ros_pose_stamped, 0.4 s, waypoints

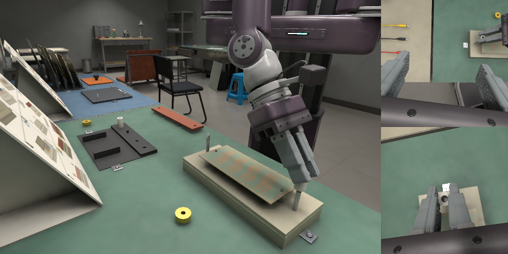R 387 184 113, 16 59 -79, 96 -27 0, 16. L 301 379 352, 53 -23 -82, -40 -92 -1, 94. Base. Camera 749 232 324, -73 -56 -39, -62 79 2
right_pose: {position: {x: 0.3868, y: 0.1841, z: 0.1128}, orientation: {x: -0.753, y: -0.572, z: -0.259, w: 0.197}}
right_gripper: {position: 0.0160}
left_pose: {position: {x: 0.3012, y: 0.3787, z: 0.3517}, orientation: {x: 0.932, y: -0.196, z: 0.298, w: 0.060}}
left_gripper: {position: 0.0940}
base: {forward: 0.0000, left: 0.0000, turn_left: 0.000}

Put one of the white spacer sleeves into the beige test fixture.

right_pose: {position: {x: 0.3863, y: 0.1836, z: 0.1027}, orientation: {x: -0.752, y: -0.572, z: -0.260, w: 0.197}}
right_gripper: {position: 0.0092}
left_pose: {position: {x: 0.3011, y: 0.3785, z: 0.3518}, orientation: {x: 0.932, y: -0.196, z: 0.298, w: 0.059}}
base: {forward: -0.0001, left: 0.0000, turn_left: 0.000}
